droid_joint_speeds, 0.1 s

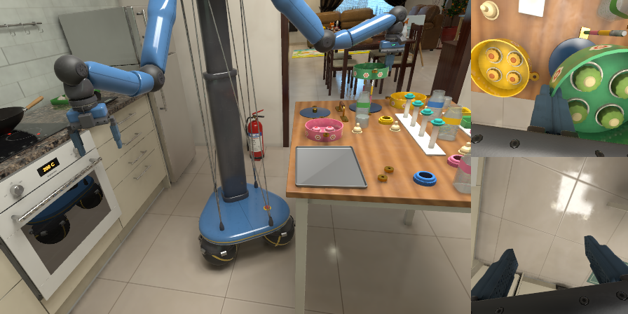R joints 37 29 85 0 -114 -37, 491 -524 201, 0 0 -100, 0 100 0, 94. L joints 74 35 75 -1 -110 76, 233 741 198, -1 0 -100, -51 -86 1, 4. Torso joints 803. Base. Camera 1304 -317 519, -85 21 -48, 29 95 -10

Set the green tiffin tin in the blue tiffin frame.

[0.00, 0.00, 0.00, 0.00, 0.00, 0.00, 0.00, 0.00, -0.09, -0.17, 0.00, 0.27, 0.00, 0.99, 0.000, 0.000, 0.000, 0.00]
